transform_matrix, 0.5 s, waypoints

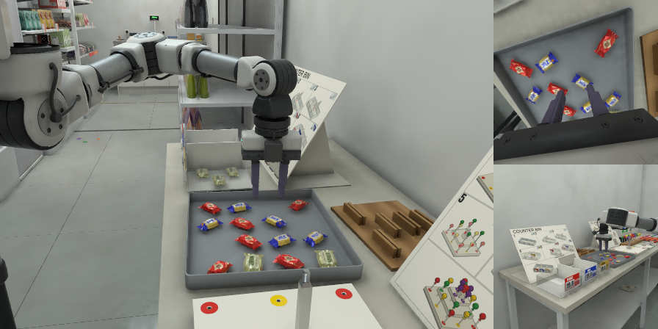R 646 -93 928, -1 1 -100, 92 -39 -1, 41. Base. Camera 274 -707 1247, 44 83 -35, 89 -46 2
matrix: 0.389 0.921 -0.006 0.646 0.921 -0.389 0.007 -0.093 0.004 -0.009 -1.000 0.928; gripper: 0.041
base: 0.000 0.000 0.000

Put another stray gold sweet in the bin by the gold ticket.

matrix: 0.446 0.895 -0.008 0.664 0.895 -0.446 0.006 -0.264 0.002 -0.010 -1.000 0.903
